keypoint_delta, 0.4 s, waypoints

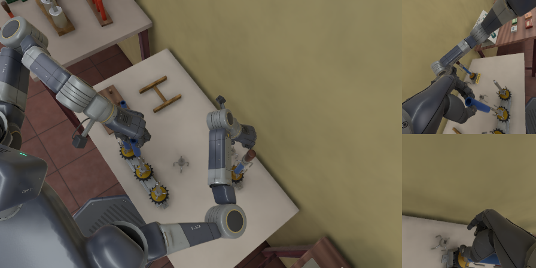R 256 1011 398, 1 100 -9, 99 0 16, 24, tips 15 20 124, 15 74 125, 6 44 74, -10 40 66, -21 40 59. L -117 818 310, 0 100 -1, -99 0 15, 14, tips 16 -32 124, 24 -60 126, 6 -62 125, -11 -43 56, -22 -42 51. Base. Camera 1946, 9 92 38, 99 -10 0

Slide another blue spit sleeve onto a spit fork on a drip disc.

R500500500496500499505500500t500499500m500500500r500500499l500500500 L502525494514499498487499502t501485495i498512495m500506498r500500500l500500500 B500500500
